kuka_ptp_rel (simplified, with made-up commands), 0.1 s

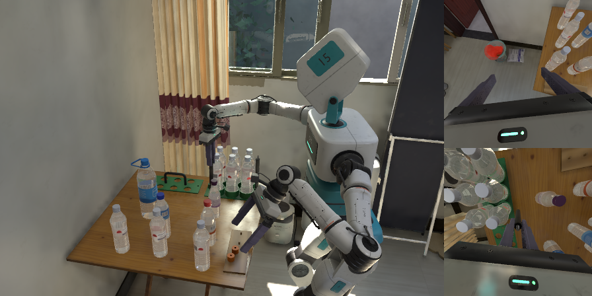R joints 86 43 -81 76 -94 96 -120, 548 -293 910, -1 1 -100, 46 89 0, 19. L joints 27 75 -6 137 -114 95 54, 432 362 1010, 57 10 -82, 17 -98 0, 128. Torso joints 334. Base. Camera 484 1401 1876, 1 -89 -46, -100 0 -1

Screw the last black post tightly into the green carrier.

R: PTP_REL {A1 0.38, A2 -0.54, A3 -0.16, A4 -4.93, A5 -0.45, A6 -0.34, A7 -8.37}
R: GRIP(0.0)
